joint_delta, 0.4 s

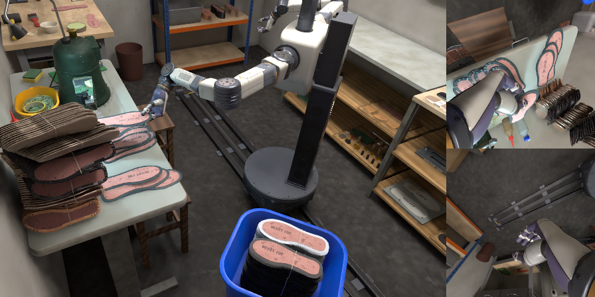R joints 53 109 -61 118 -103 48 35, 456 -563 885, 92 -24 -31, -30 7 -95, 21, tips 15 28 124, 21 65 126, 4 65 126, -13 65 122, -27 67 109. L joints 97 78 -106 99 -141 98 96, 466 660 895, 18 98 0, 15 -3 99, 0, tips 15 -36 124, 21 -50 126, 4 -50 125, -12 -48 122, -28 -49 109. Torso joints 542. Base. Camera -275 1541 1706, 31 -69 -65, -89 -45 6

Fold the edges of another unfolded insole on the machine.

R501503499503501498500501t500500500i500501500m500500500r500500500l500500500 L501388517344521496481500t501486495i499508497m500502500r500502499l500500500 B500500500
